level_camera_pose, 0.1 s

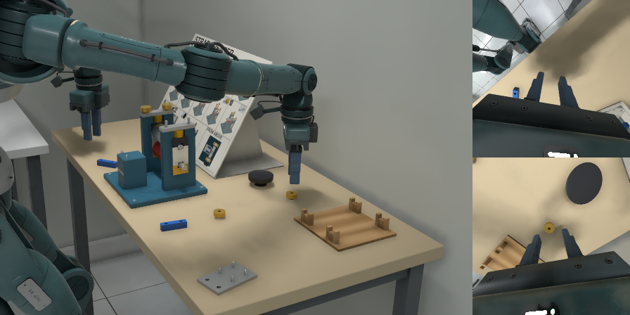R 131 520 1280, 0 100 -1, 2 1 100, 42. L -365 527 1561, 0 100 0, 38 1 93, 30. Base. Camera 576, 0 35 94, 100 -1 0
R533630570500600499502501600042 L409632640500600500538501593030 B500500500

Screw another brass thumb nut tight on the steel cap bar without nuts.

R533633570500600500502500600042
